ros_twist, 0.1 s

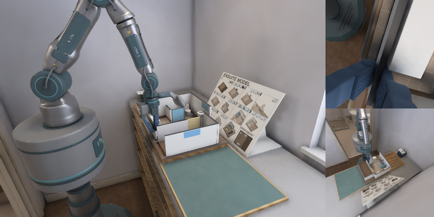R 435 7 78, 0 0 -100, 98 22 0, 7. Base. Camera 432 -831 562, 5 91 -41, 99 -9 -7

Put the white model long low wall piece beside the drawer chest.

twist: {linear: {x: -0.009, y: -0.004, z: 0.006}, angular: {x: 0.00, y: 0.00, z: 0.00}}
gripper: {position: 0.000}
cmd_vel: {linear: {x: 0.000, y: 0.000}, angular: {z: 0.00}}
